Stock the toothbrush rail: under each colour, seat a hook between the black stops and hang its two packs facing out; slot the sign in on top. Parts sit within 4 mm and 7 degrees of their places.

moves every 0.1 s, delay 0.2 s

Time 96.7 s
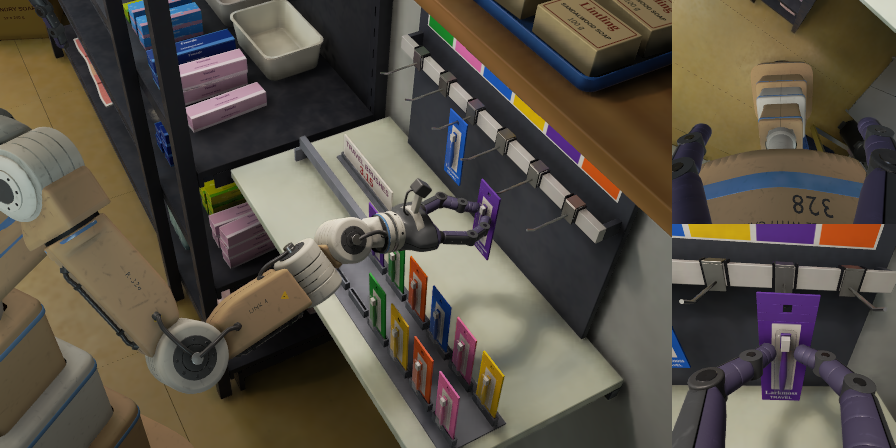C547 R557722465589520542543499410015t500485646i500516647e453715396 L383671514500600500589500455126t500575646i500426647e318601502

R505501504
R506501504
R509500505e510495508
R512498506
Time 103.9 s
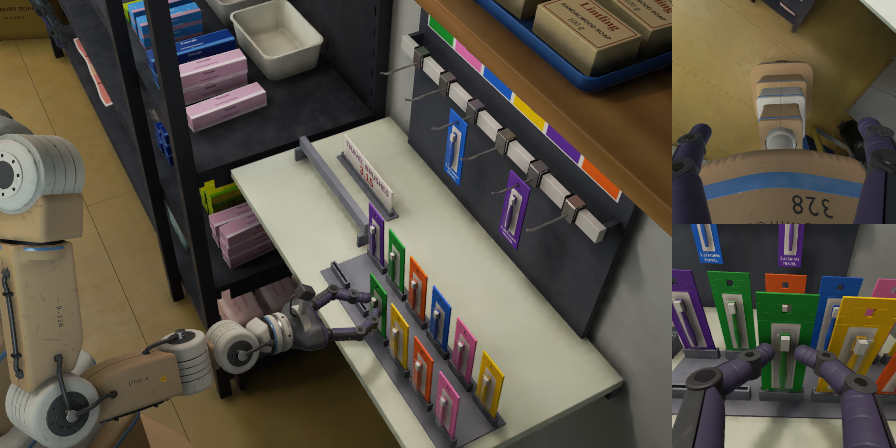C547 R515756446587518545546500411016t500484646i500517646e412723382 L383671514500600500589500455126t500575646i500426647e319601502

hold
hold
hold
R499492499
R499485500
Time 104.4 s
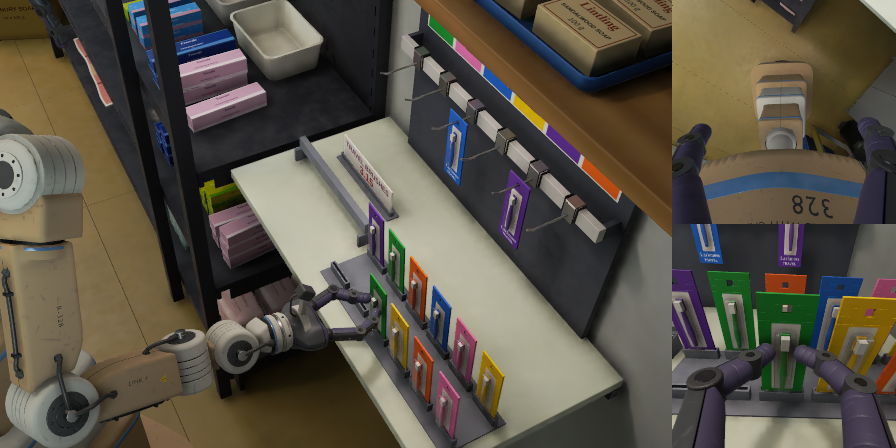C547 R515756446587518545546500411015t500484646i500516647e412723382 L383671514500600500589500455126t500575646i500426647e319601502

R500477500
R501469501
R504459503
R506451504e515486487
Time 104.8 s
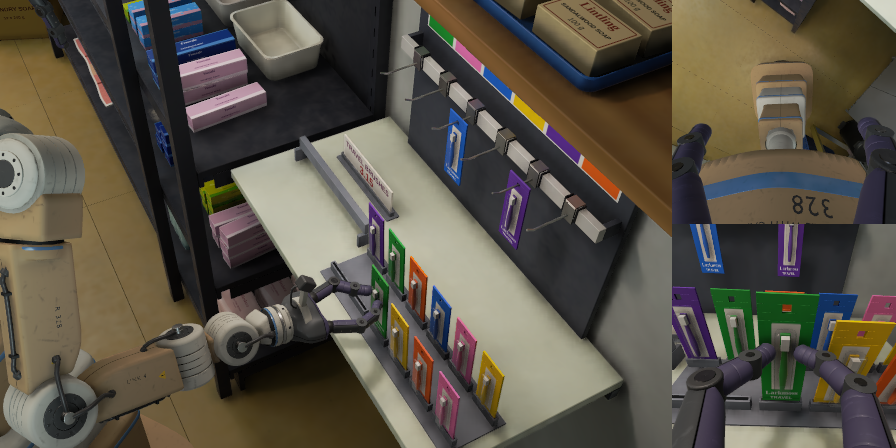C547 R516749446587518545546500411015t500484646i500517647e412721380 L383671514500600500589500455126t500575646i500426647e319601502

R508446505e521484486
R508446506e524484488
R507448513e528488494
R503455522e530495503
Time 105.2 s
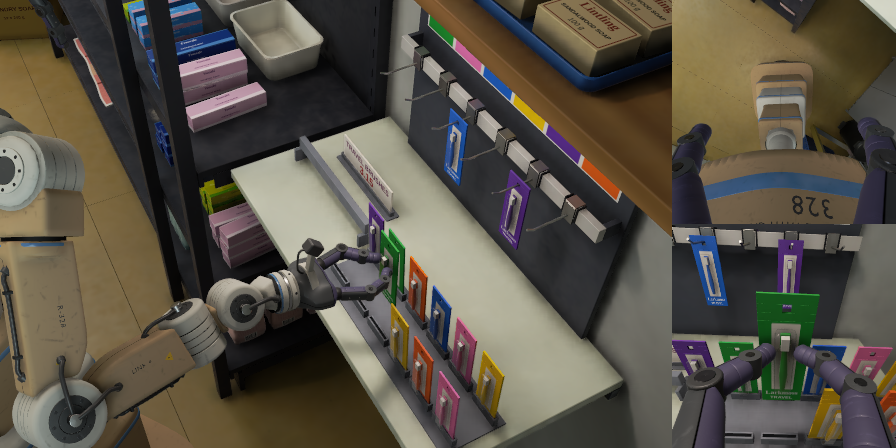C547 R519729448587518545546500411015t500484646i500517647e417716375 L383671514500600500589500455126t500575646i500426647e319601502

R498468536e529510520
R494483545
R492493550500501500500
R491497553
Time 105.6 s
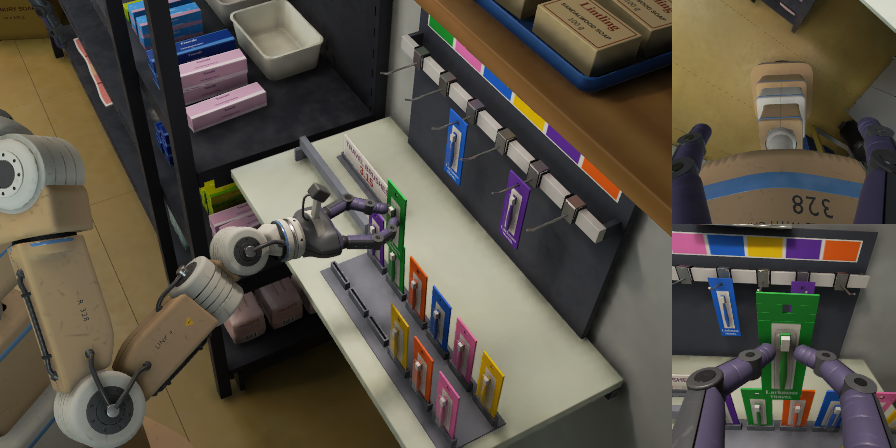C547 R520714459587518545546500411015t500485646i500517647e429715377 L383671514500600500589500455126t500575646i500426647e319601502

R489499553
R489499553
R489499552500500500500
R490498552e493508569
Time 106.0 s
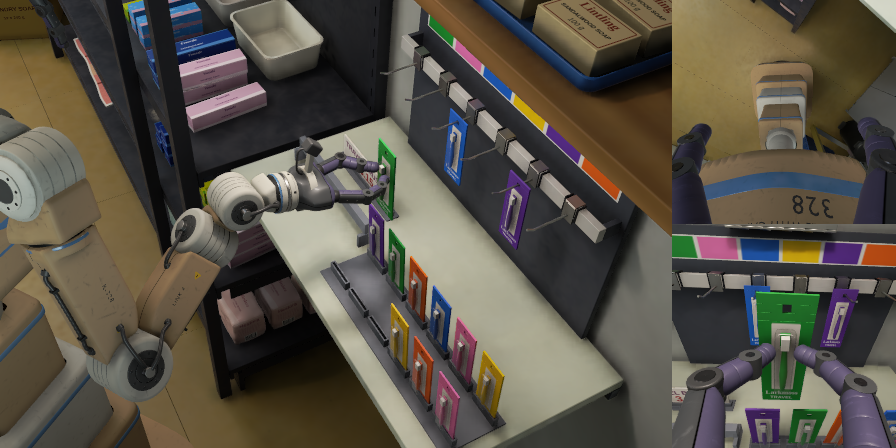C547 R517714481588519544545500411015t500485646i500517647e431731403 L383671514500600500589500455126t500575646i500426647e318601502

R489498552499500500500e495501563
R489499553e494496559
R489500552499500501500e494492553
R491501551
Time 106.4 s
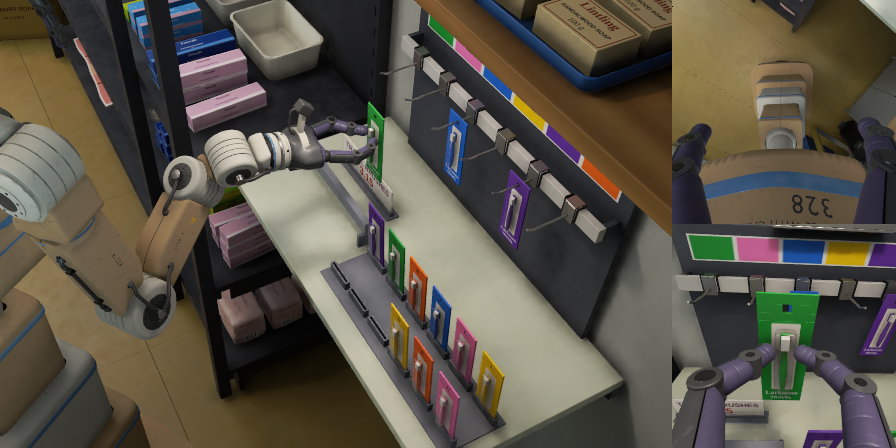C547 R514714504588519544545500411015t500485646i500517647e427736432 L383671514500600500589500455126t500575646i500426647e318601502

R493505548
R495511544
R497516537
R499518531
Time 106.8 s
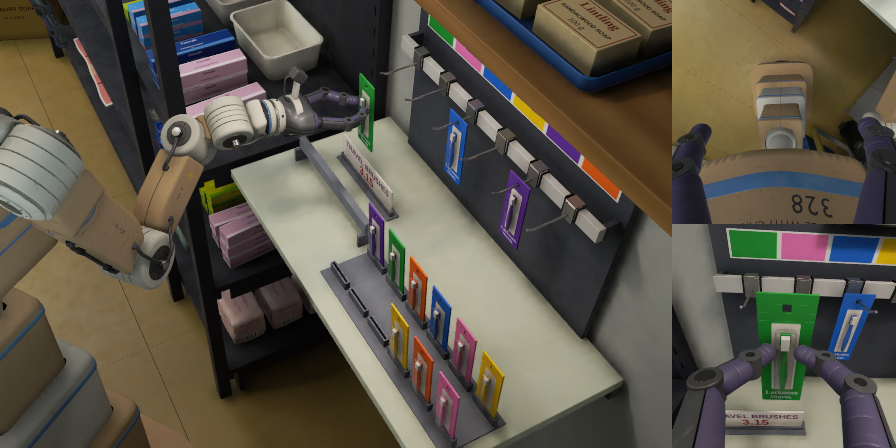C547 R511717527588520543544500410015t500485646i500517647e425731455 L383671514500600500589500455126t500575646i500426647e319601502

R500515521
R500510513
R499505505
hold
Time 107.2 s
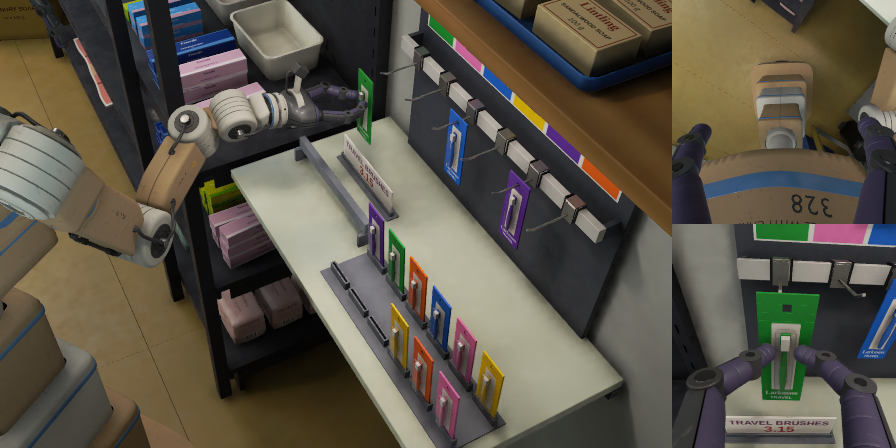C547 R511723537588520544544500410015t500485646i500517647e424728460 L383671514500600500589500455126t500575646i500426647e319601502

hold
hold
hold
hold
hold
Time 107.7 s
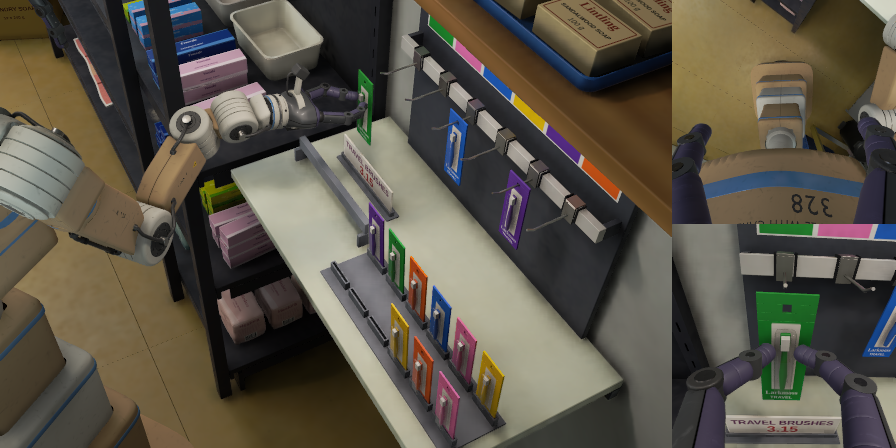C547 R511724537588520544545500411015t500485646i500517647e424728461 L383671514500600500589500455126t500575646i500426647e318601502

R499497499
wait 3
R501496501500502500500
R503494503499502500500
R505493505499502500500
R507494505
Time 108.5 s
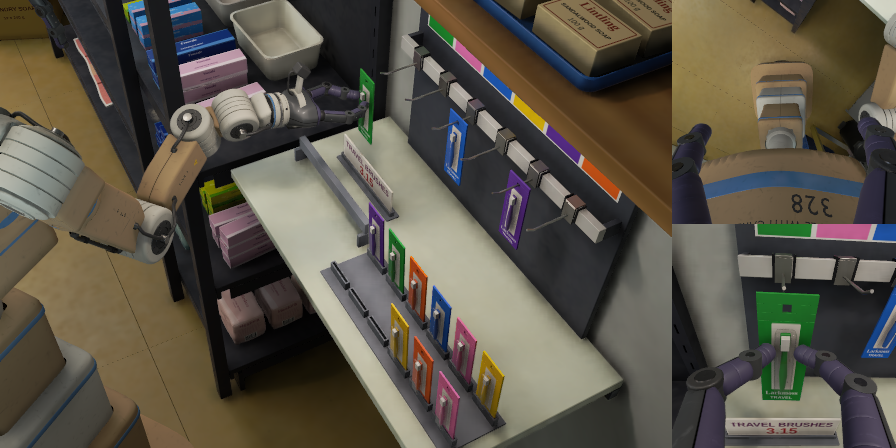C547 R512724538588520543543500410015t500485646i500517647e425727461 L383671514500600500589500455126t500575646i500426647e318601502

R508495505
R508496504
R507497503
R506498503
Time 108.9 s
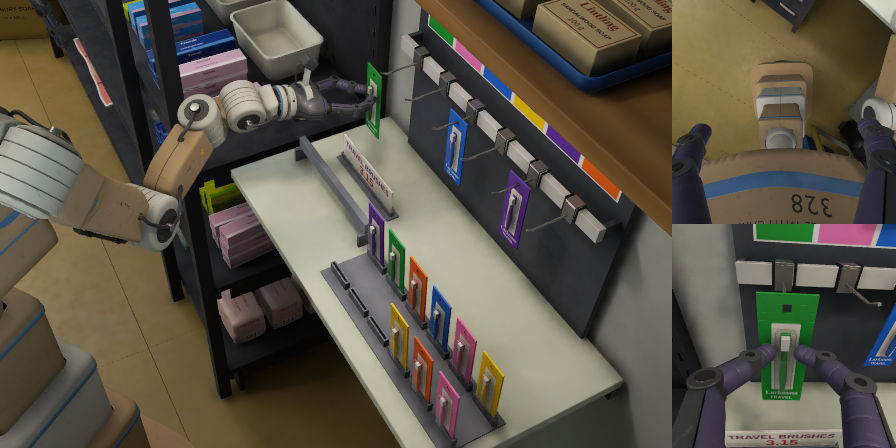C547 R516722540589521541542499409015t500485646i500517647e427725465 L383671514500600500589500455126t500575646i500426647e318601502

R505500503
R505501503
R506501503
R506501503
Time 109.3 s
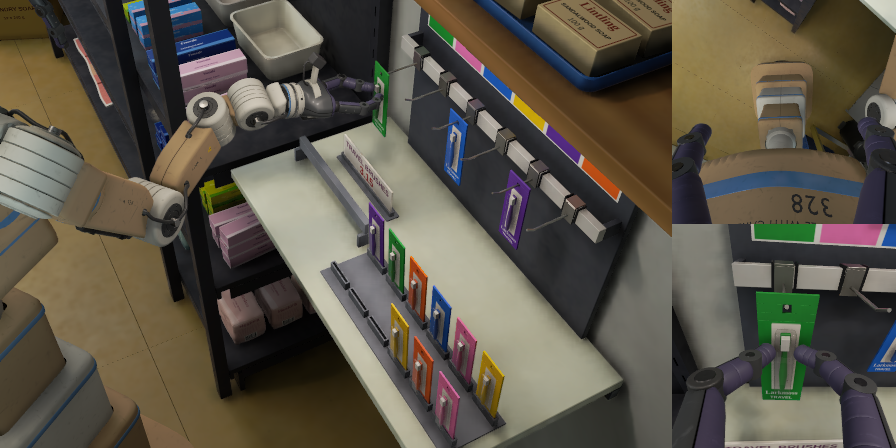C547 R519723542589521541542499409015t500485646i500517647e429723466 L383671514500600500589500455126t500575646i500426647e318601502

R509500505
R512498507
R514497508
R515497508
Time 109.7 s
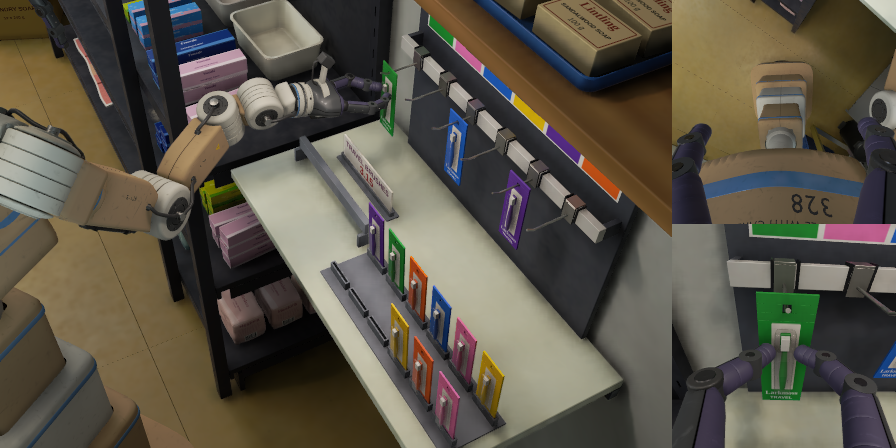C547 R523724544589521541542499409015t500485646i500517647e431721468 L383671514500600500589500455126t500575646i500426647e318601502

R513498506
R508499504
R503499502
hold
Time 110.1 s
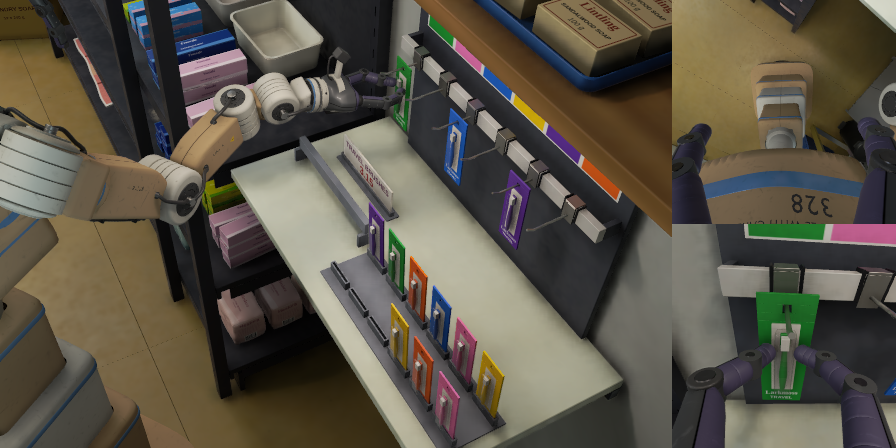C547 R529724547589521541542499409015t500485646i500517647e435716472 L383671514500600500589500455126t500575646i500426647e318601502

hold
hold
R498499499
Rt500502499i500496498
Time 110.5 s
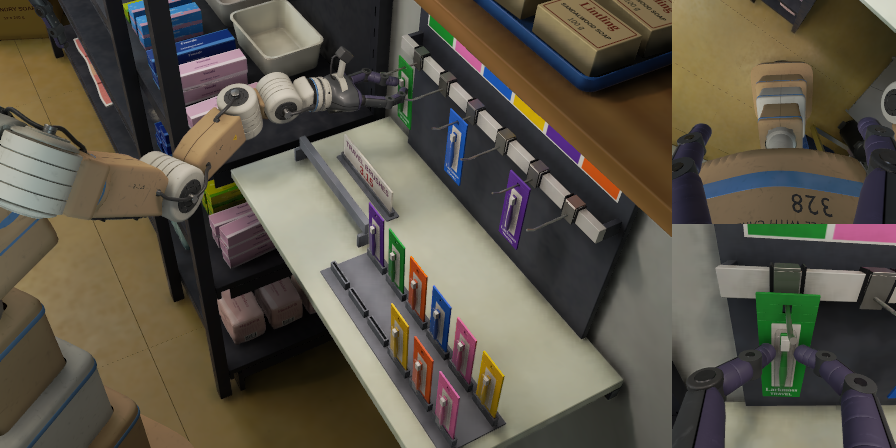C547 R530724548589521541542499409015t500485646i500517647e436715473 L383671514500600500589500455126t500575646i500426647e318601502

R498499499t500501500i500499500
Rt500499500i500501500
Rt500497500i500503500
Rt500495500i500505500
Rt500494500i500505500
